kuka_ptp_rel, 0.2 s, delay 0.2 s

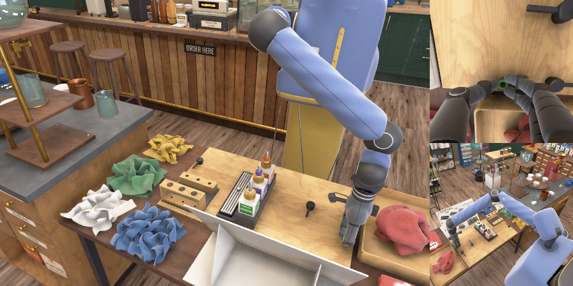R joints 103 -10 -123 77 -58 19 0, 761 252 34, 0 0 -100, -100 1 0, 11, tips 0 -18 176, 15 16 178, -15 16 178. Torso joints 643. Base. Camera 1486 165 803, -74 -38 -56, -45 89 -1

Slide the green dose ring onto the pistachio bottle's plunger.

PTP_REL {A1 1.62, A2 0.82, A3 1.05, A4 1.11, A5 -0.94, A6 0.84, A7 0.01}
GRIP(0.0)
